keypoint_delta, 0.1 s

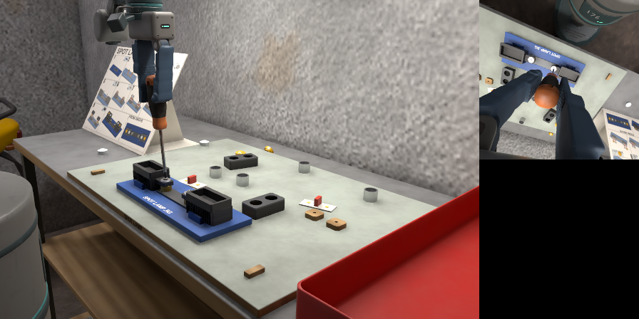R -167 140 833, 0 100 -1, -70 0 72, 31. Base. Camera 362, 0 30 95, 100 0 0

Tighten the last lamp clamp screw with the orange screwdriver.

R499502506488500502516500501 B500500500
